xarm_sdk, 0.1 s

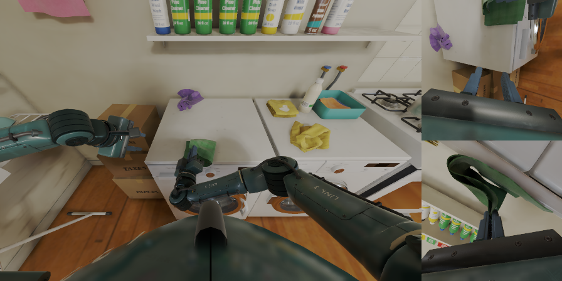R 504 73 913, 100 -9 -1, 6 73 -68, 4. L 458 252 1006, 59 -16 -79, -76 21 -61, 39. Base. Head 0 45. Camera 111 0 1358, 71 0 -71, 0 -100 0
right.set_servo_cartesian([504.0, 73.0, 912.7, -90.7, 47.3, -95.5])
right.set_gripper_position(29)
left.set_servo_cartesian([457.7, 251.6, 1006.1, -142.4, -0.1, -105.2])
left.set_gripper_position(305)
base.move(0.0, 0.0, 0.0)
head.move(0.0, 44.9)

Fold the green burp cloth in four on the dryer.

right.set_servo_cartesian([501.0, 83.0, 901.8, -91.1, 39.7, -95.8])
right.set_gripper_position(40)
